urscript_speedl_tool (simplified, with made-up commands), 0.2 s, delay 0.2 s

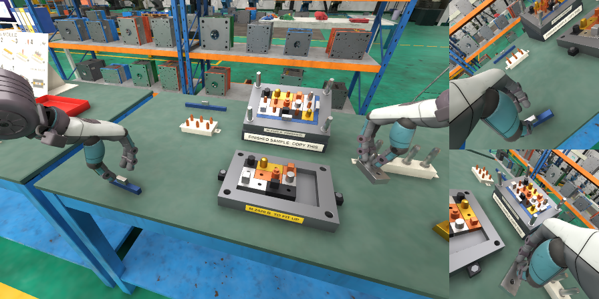R 359 319 385, 1 100 -1, -25 1 97, 4, tips 21 42 153, 34 68 155, 9 65 153. L -270 358 385, 0 100 0, -43 0 -90, 27, tips 21 -34 153, 34 -82 155, 9 -82 154. Base. Camera 425, 0 61 79, 100 0 0

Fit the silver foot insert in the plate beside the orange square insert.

right: speedl(in_tool([0.223, 0.047, 0.002, 0.01, 0.00, 0.41]), a=5)
right: rq_move(255)
right: set_thumb([0.000, 0.000, 0.000])
right: set_index([0.000, 0.000, 0.000])
right: set_middle([0.000, 0.000, 0.000])
left: speedl(in_tool([0.000, 0.000, 0.000, 0.00, 0.00, 0.00]), a=5)
left: rq_move(196)
left: set_thumb([0.000, 0.000, 0.000])
left: set_index([0.000, 0.000, 0.000])
left: set_middle([0.000, 0.000, 0.000])
set_base([0.000, 0.000, 0.00])
